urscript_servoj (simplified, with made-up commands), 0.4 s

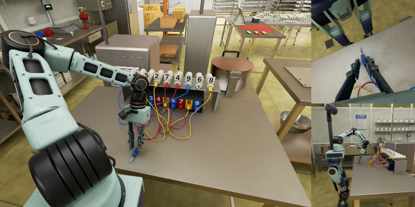R joints -51 68 -70 126 64 73 132, 316 -15 899, -34 6 -94, 22 98 -2, 25. Torso joints 424. Base. Camera -110 -181 1465, 79 13 -60, 14 -99 -3
servoj([-0.8976, 1.1796, -1.2212, 2.1921, 1.1104, 1.2776, 2.2988])
rq_move(209)
set_torso([0.424])
set_base([0.000, 0.000, 0.0000])

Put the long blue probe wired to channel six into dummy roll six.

servoj([-0.8791, 1.2276, -1.1630, 2.1874, 1.1849, 1.2411, 2.2714])
